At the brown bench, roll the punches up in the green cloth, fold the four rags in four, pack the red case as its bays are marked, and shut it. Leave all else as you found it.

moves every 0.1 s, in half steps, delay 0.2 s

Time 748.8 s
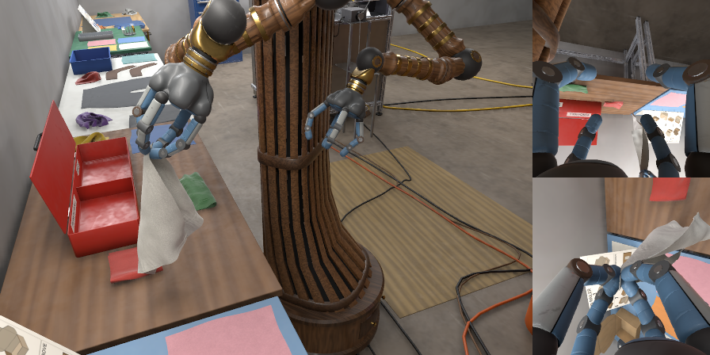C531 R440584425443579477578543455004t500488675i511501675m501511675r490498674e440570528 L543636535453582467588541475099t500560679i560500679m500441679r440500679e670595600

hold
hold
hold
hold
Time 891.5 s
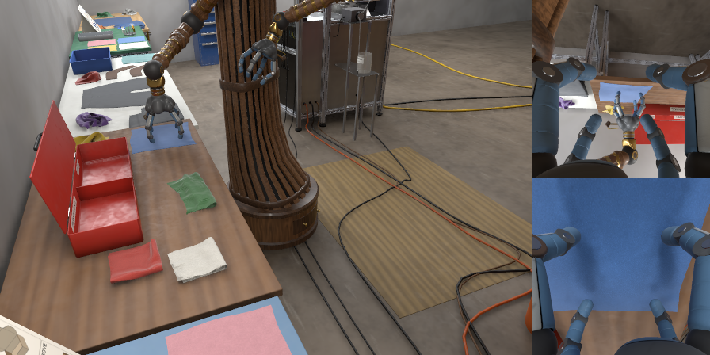C531 R379678661500600501589500454150t500415679i584500679m500584679r416500679e407577756 L478634721449582474584540463099t500560679i560500679m500440679r440500679e604527727

R500508500
R500506500
R500506500
hold
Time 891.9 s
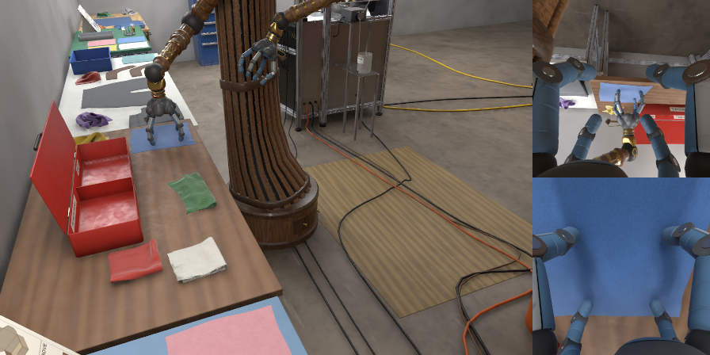C531 R379681661500600501589500454150t500415679i584500679m500584679r416500679e408577756 L478634721449582474584540463099t500560679i560500679m500440679r440500679e604527727

hold
R510502495i500501500m499501500e508510495
R519502488
R525502484499498502500
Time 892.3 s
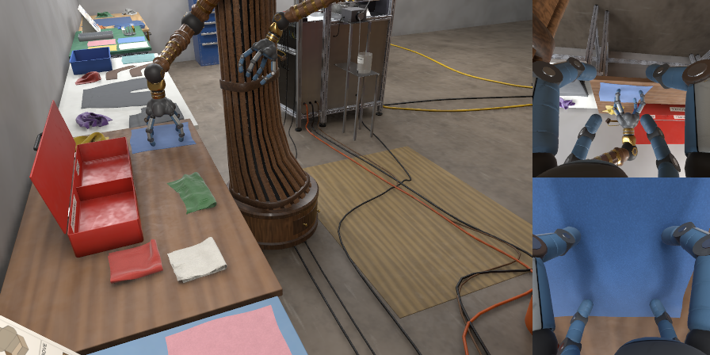C531 R379682661500600500589500454150t500415679i585499679m501584679r416500679e408578755 L478634722449582474584540463099t500560679i560500679m500440679r440500679e604527727

R526502482
R526502482
R526502482
R526502482499498502500
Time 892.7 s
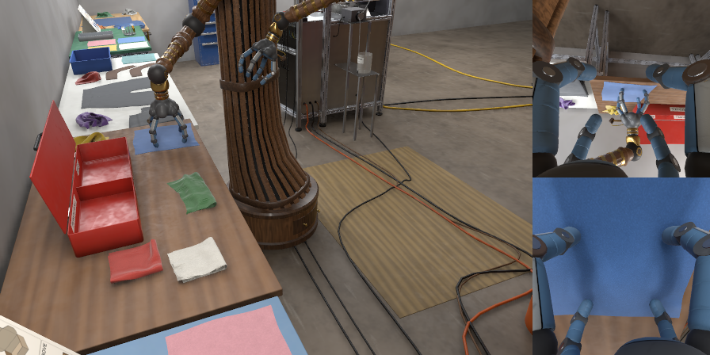C531 R384682657500600500589500455149t500415679i585500679m500584679r415500679e409580753 L478634722449582474584540463099t500560679i560500679m500440679r440500679e604527727

R526502482i499501500m499502500
R523502483
R523502483
R525502484500498500500
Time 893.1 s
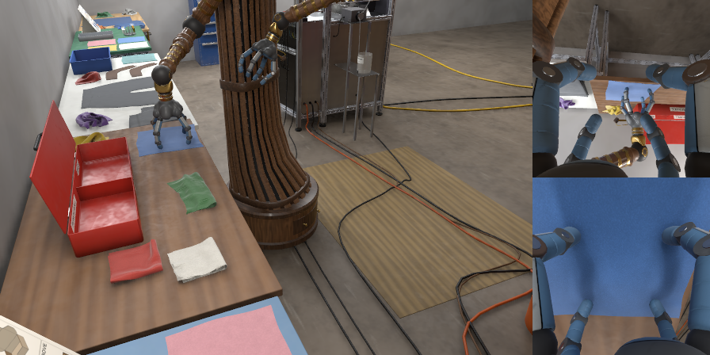C531 R389682653500600500590500456149t500415679i585500679m500584679r415500679e409581751 L478634722449582474584540463099t500560679i560500679m500440679r440500679e604527727

R526502482
R526502482
R526502482499498502500t500501500
R525502484
